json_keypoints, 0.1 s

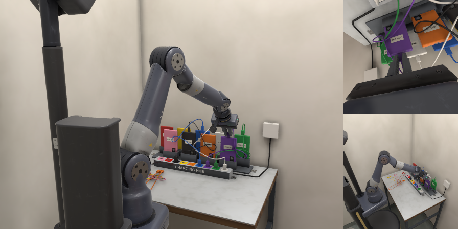R 602 -259 182, 63 -11 -76, 18 98 0, 12. Base. Camera -803 -391 590, 94 27 -22, 27 -96 -1
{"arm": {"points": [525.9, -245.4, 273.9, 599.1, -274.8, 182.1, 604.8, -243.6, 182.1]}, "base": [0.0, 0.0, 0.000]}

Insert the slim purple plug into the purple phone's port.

{"arm": {"points": [525.8, -245.4, 275.3, 597.6, -282.1, 183.4, 606.0, -236.2, 183.5]}, "base": [-0.1, -0.1, 0.000]}
